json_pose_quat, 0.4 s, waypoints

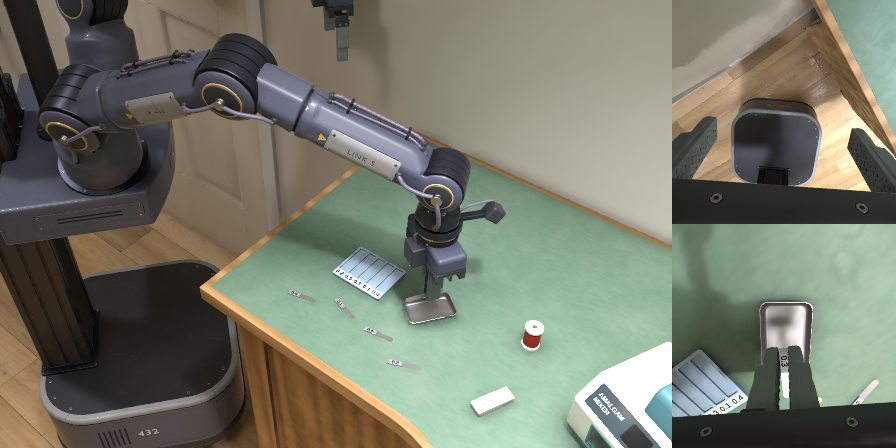R 560 -531 52, 0 0 -100, 14 -99 0, 7. L 519 -3 208, 0 0 -100, 0 -100 0, 110. Camera 268 -1273 926, 14 72 -68, 98 -20 -2
{"right": {"position": [0.560, -0.531, 0.052], "rotation": [0.001, -0.998, -0.068, 0.001], "gripper": 0.007}, "left": {"position": [0.519, -0.003, 0.208], "rotation": [0.001, -1.000, 0.000, 0.000], "gripper": 0.110}}

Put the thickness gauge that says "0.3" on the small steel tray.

{"right": {"position": [0.569, -0.528, 0.041], "rotation": [-0.001, -1.000, -0.027, -0.003], "gripper": 0.000}, "left": {"position": [0.519, -0.004, 0.208], "rotation": [0.000, -1.000, 0.000, 0.000]}}
